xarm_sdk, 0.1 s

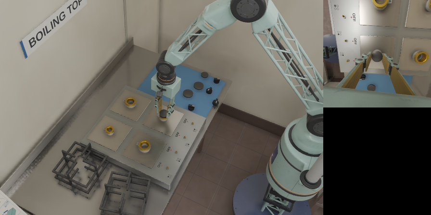R 728 132 954, 0 0 -100, 100 -9 0, 44. Camera 269 1171 2376, 26 -57 -78, -89 -45 3
arm.set_servo_cartesian([727.8, 131.6, 954.2, 179.9, -0.1, 85.0])
arm.set_gripper_position(213)

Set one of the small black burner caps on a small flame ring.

arm.set_servo_cartesian([727.3, 130.7, 943.6, 179.9, -0.1, 85.0])
arm.set_gripper_position(163)
